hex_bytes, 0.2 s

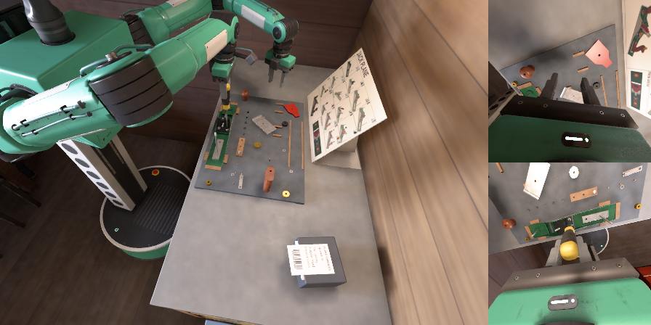R -44 495 665, 1 100 0, -21 1 -98, 28. L 162 572 850, 1 100 0, 78 -1 -62, 47. Base. Camera 716, 3 81 59, 100 -4 0

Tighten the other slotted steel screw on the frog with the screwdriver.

80B7FB7B17E880C7E0FF8800800800800800800934800800800
